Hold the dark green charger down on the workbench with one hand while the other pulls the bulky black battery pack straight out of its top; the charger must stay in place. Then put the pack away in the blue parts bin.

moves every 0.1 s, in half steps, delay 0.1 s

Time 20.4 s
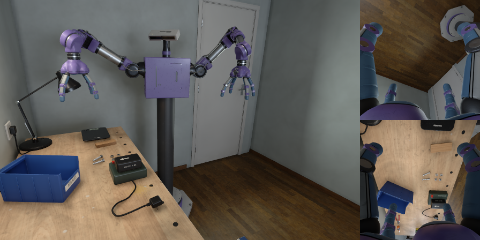C517 R367550520500600500597500475195t500390679i609500679m500609679r391500679 L597554581499600500402499478195t500610679i610500679m500390679r390500679

hold
Lt500491504i495500502m500505502r505500502
Lt500455512i483498507m500517507r517499507
Lt500417508i445496512m499555512r555498512
Lt500392487i433495509m499567509r567497509
Lt500408472i437497502m499563502r563497502
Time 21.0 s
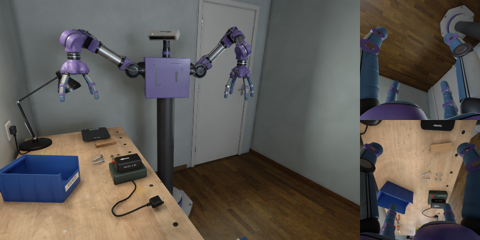C517 R367550520500600500597500475195t500390679i609500679m500609679r391500679 L597554581499600500402499478138t500567691i592498686m500408686r408499686

Li464498498m500536498r536498498
Lt500480487i485499499m500515499r515499499
Lt500489491
Rt500501500i499500500m500499500r501500500 Lt500495496i499500500m500502500r501500500
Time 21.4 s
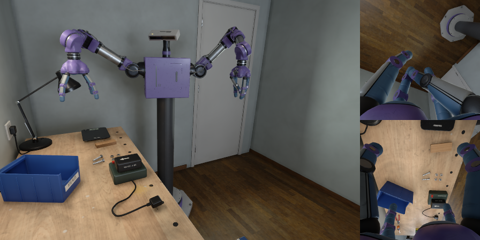C517 R367550520500600500597500475195t500390679i609500679m500609679r391500679 L597554581499600500402499478000t500477664i533495689m499467689r467496689

R517500499498498496500t500512500i488500500m500488500r512500500 L495488506499496501500m500502499
R544498499494496489500 L485470516495488503500t500495495m500502499
R578498497489492482500t500510499i489500499m500489499r511500499 L473450530490478505500t500495496
R609500498486490474500t500506499i497500499m500497499r503500499 L463432542486468506500t500497497m500502500
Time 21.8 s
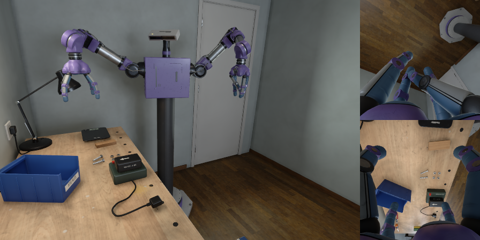C517 R371550519504600498597496476179t500400679i599500679m500599679r401500679 L595551582498600498403498474000t500474662i531495689m499466690r469496689

R627502498483488468500t500505500i496500500m500496500r504500500 L459428543485464511500t500497497
R633500501481488467500t500498501i492500501m500492501r508500501 L463434542487462515500
R633494504480490466500t500512503i471500502m500471502r530500502 L468448533493462517500t500497497
R634488506478492467500t500502500i499500500m500499500r501500500 L473464524496462520500t500498498
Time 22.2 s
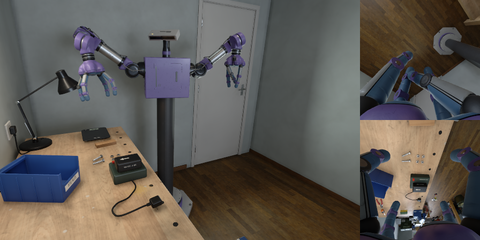C517 R398550518524596487596475486168t500406679i593500679m500593679r407500679 L587536591493599487414488451000t500474662i532495689m499464690r468496689

R632480511477494472500t500508500i493500500m500493500r507500500 L477478514499464526500t500498499
R634472515474494475500t500496498i513500498m500513498r486500498 L486494501500468530500
R624476517473496476500 L494510489506472529500
R604486515473500476500 L492518482509478529500t500496496
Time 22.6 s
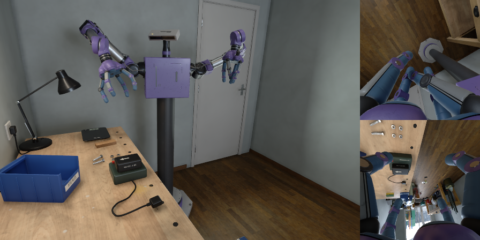C517 R427546520542587474590456497151t500412680i583500680m500583680r417500680 L582531594480596481433473431000t500474663i532495689m499465690r468496689

R592496514474500475500 L493522481510480528500m500503499
R579506514477500472500i502500500m500502500 L502524477509482526500
R563518513480500471500 L502526477508484524500t500498498
R552524514481498470500 L499528475510486522500t500499499
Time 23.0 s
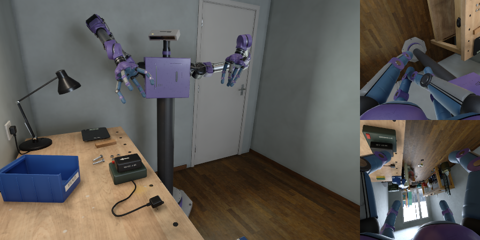C517 R447544522554573459582443506163t500409679i591500679m500591679r409500679 L580535590463592484451466420000t500474662i532495689m499465690r468496689

R546528514485498468500 L503532473511484523500
R541530515488498465500 L503532470513484525500t500499499
R530524511491500468500 L500526473511486521500t500496496
R517514507493500478500 L502518480508490512500
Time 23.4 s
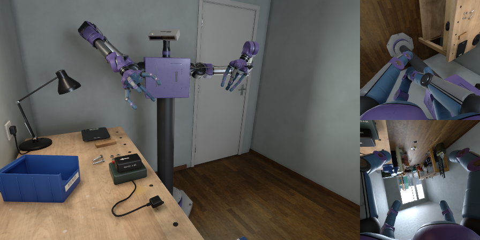C517 R458549525569554452567427514164t500409679i592500679m500592679r409500679 L580541584449585486468466412000t500474662i532495689m499466690r468496689

R509508505496502486500 L502512486506494508500t500496496
R504508504498502487500 L502512489505494507500t500496496
R504510504498502487500 L502512489505494507500
R503508505496502486500 L501512490506494508500t500496496
